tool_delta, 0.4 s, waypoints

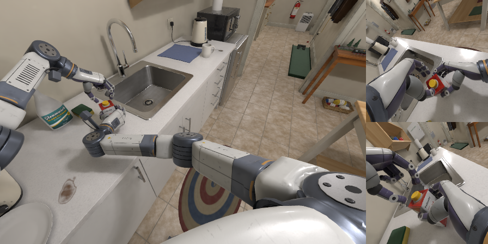R -346 457 499, -62 26 74, 76 0 65, 48, tips 16 13 124, 21 76 125, 4 76 125, -13 76 122, -27 75 109. L -347 387 501, 0 100 0, -86 0 -51, 42, tips 15 -19 124, 24 -75 125, 6 -76 125, -10 -40 66, -21 -39 60. Base. Camera 1457, 0 73 68, 100 0 0

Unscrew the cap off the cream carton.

R495500501500500500485t501538490i499476494m500487497r500494499l500496500 L500500500500500500499t500500500i500500500m500500500r500500500l501500500 B500500500
